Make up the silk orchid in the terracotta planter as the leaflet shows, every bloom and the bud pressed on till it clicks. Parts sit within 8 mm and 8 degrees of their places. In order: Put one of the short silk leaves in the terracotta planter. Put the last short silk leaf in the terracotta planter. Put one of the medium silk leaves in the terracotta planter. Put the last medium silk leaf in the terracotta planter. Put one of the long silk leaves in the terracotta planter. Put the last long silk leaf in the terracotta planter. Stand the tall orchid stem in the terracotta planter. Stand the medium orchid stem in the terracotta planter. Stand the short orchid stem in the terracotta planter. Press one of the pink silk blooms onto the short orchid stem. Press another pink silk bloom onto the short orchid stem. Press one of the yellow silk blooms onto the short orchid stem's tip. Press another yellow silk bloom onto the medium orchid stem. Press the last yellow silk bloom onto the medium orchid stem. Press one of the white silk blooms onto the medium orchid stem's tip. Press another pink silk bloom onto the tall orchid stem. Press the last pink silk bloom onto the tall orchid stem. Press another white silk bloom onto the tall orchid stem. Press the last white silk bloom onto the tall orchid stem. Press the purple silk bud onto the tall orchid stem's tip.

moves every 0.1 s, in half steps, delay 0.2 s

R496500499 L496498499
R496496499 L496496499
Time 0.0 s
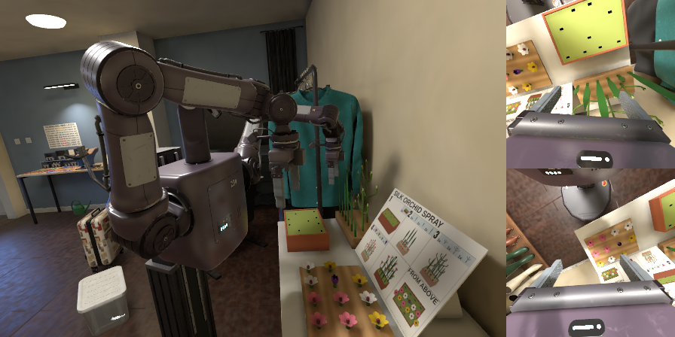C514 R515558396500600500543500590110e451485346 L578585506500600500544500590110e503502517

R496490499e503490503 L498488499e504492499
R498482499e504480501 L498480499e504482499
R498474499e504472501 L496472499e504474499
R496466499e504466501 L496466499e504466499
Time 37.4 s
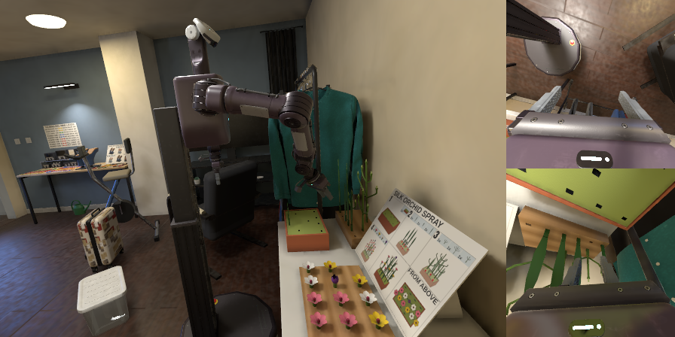C514 R579610522552582526456500590036e530505444 L434604611500600500486500599110e407468639

R519492493501530498500
R509494495501534498500
R501498496501536498500
R496502495499536496500
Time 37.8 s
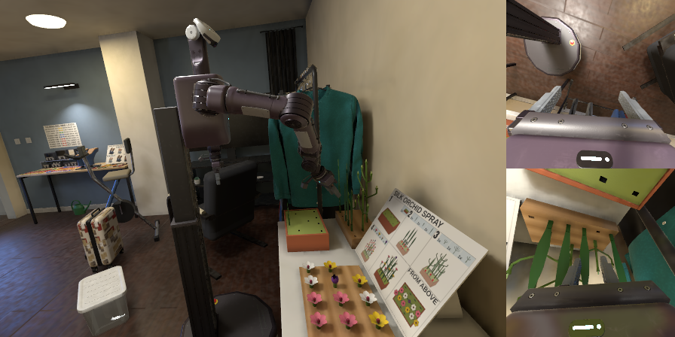C514 R585608521557581515475499597036e531507448 L434604611500600500486500599110e407468639

R499506496499534496500
R504512499499528498500e498526536
R516522498500522500500e497526540
R525530499500516500500e497524540
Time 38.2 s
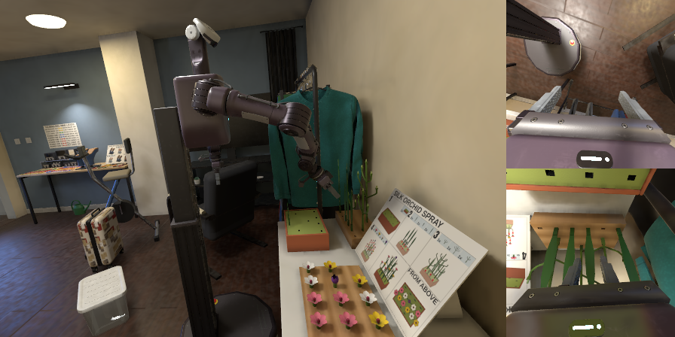C514 R585610520560580500500500600036e530514454 L434604611500600500486500599110e407468639

R524530497500510500500
R518522497
R507510496
R501502496
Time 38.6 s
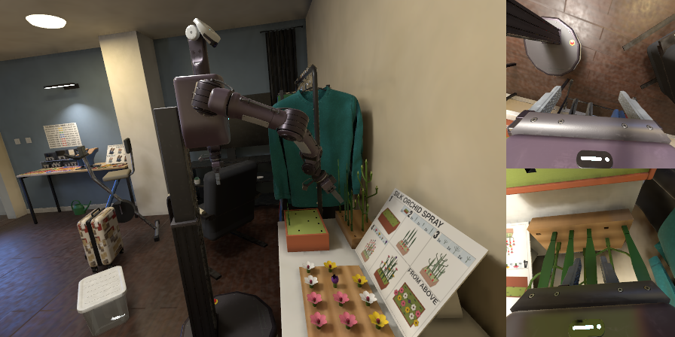C514 R591616521560580495508500600036e529518461 L434604612500600500486500599110e407468639

hold
hold
hold
R504508499
R512518497
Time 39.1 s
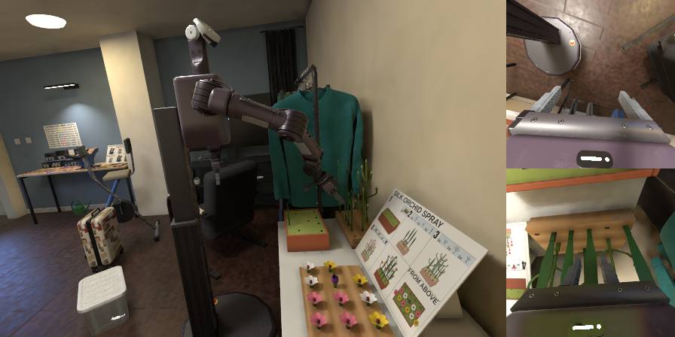C514 R591616520560580495508500600036e529518461 L434604611500600500486500599110e407468639

R515524496
R518524497
R514518498
R508512498
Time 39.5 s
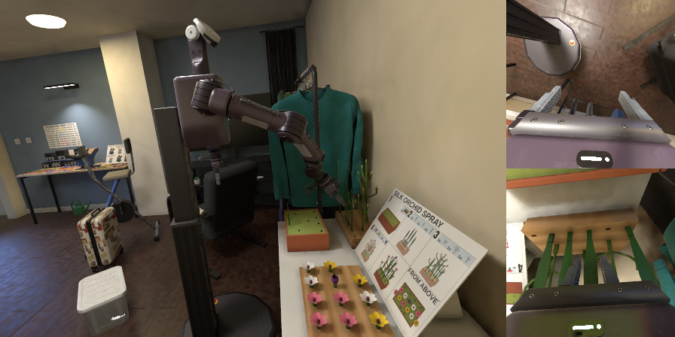C514 R594621520560580495508500600036e528521464 L434604611500600500486500599110e407468639

hold
hold
R499498498499500498464
hold
